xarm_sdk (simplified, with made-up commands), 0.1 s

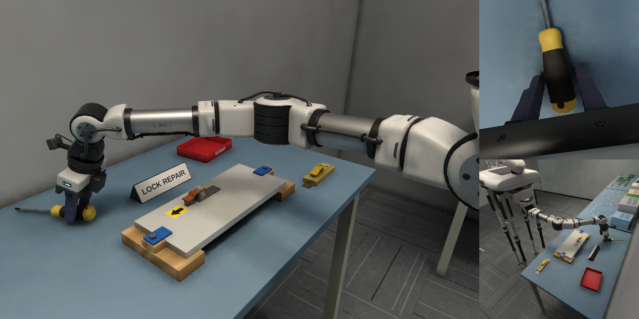R 890 361 24, 26 22 -94, 64 -77 0, 42. Base. Camera 163 506 459, 68 -59 -43, -65 -76 1
arm.set_servo_cartesian([890.2, 360.6, 23.8, 179.9, -20.0, 39.5])
arm.set_gripper_position(326)
base.move(0.0, 0.0, 0.0)

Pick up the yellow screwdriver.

arm.set_servo_cartesian([891.4, 361.9, 18.8, 179.9, -20.1, 39.5])
base.move(0.0, -0.3, 0.0)
